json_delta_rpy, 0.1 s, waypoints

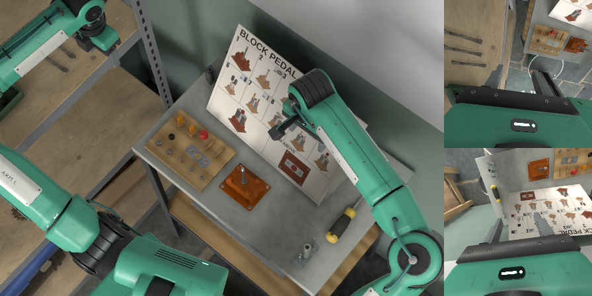R 542 58 361, 0 0 -100, 0 100 0, 70. L 401 553 376, -1 -1 -100, 2 -100 1, 64. Base. Camera -24 -319 1857, 26 31 -91, 65 -75 -7

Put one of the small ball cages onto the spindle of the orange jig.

{"right": {"position": {"x": -19.5, "y": -16.0, "z": -25.0}, "rotation": {"roll": 0.2, "pitch": -0.1, "yaw": -0.1}, "grip": 0.32}, "left": {"position": {"x": -1.3, "y": -11.6, "z": -32.6}, "rotation": {"roll": -1.4, "pitch": 2.1, "yaw": 3.5}, "grip": 0.25}, "base": {"forward": 0.4, "left": 0.4, "turn_left": 0.0}}
